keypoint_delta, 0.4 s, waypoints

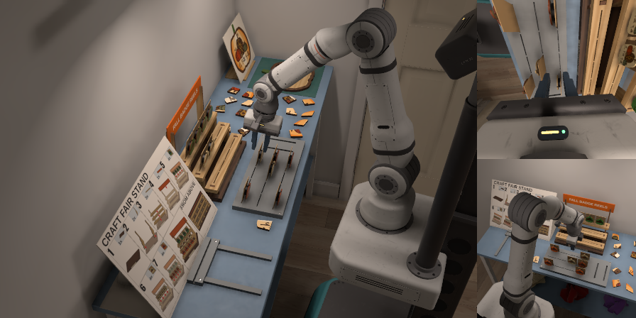R 59 1092 1333, -8 100 4, -96 -9 27, 26. Camera 2010, 0 65 76, 100 1 0

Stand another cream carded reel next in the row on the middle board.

R542532495501500500501500500
